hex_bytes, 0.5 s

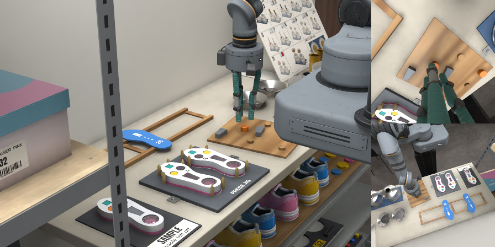R 146 680 1570, 0 100 -2, 66 1 75, 27. Camera 740, -1 41 91, 100 2 0

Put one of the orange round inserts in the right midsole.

7FE83D8907EC7FB817C9B
